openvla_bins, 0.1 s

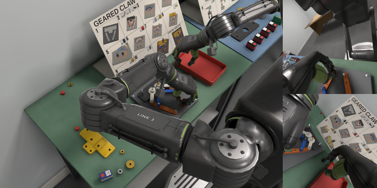R 173 -128 1109, 0 58 82, -96 -22 16, 26, tips 15 27 124, 23 67 125, 6 68 125, -10 40 66, -22 39 60. L 158 27 1035, 5 56 82, -100 -4 9, 8, tips 15 -35 124, 24 -57 125, 6 -60 125, -10 -43 56, -22 -42 51. Base. Camera 915, 0 -57 -82

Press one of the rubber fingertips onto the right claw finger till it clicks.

128 128 128 128 128 128 69 128 128 128 128 128 128 128 128 128 128 128 128 128 128 128 128 129 130 128 128 128 0 128 128 128 128 128 128 128 128 128 128 128 128 128 128 128 128 128 128
